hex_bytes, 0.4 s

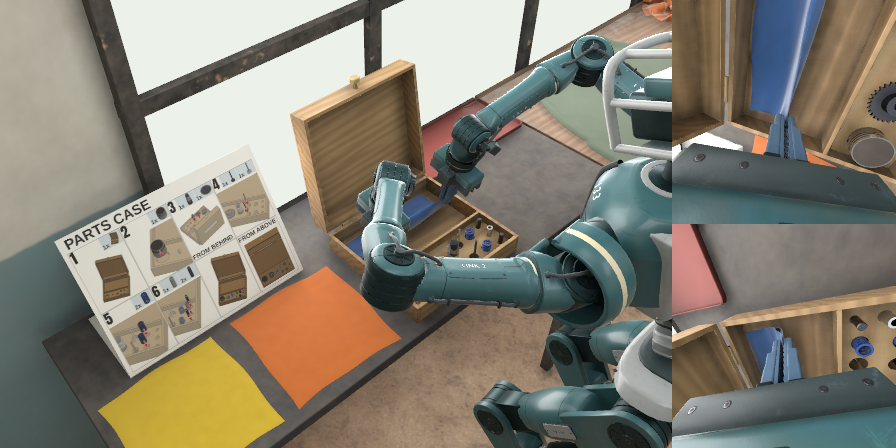R 200 1039 1157, -16 97 18, 63 24 -74, 3. L 34 1035 1022, -16 97 19, 62 24 -75, 3. Base. Camera 1907, -3 69 72, 100 5 0

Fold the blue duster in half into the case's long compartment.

80B8EF8907908067FFF2980B8E6891789808800F21800800800
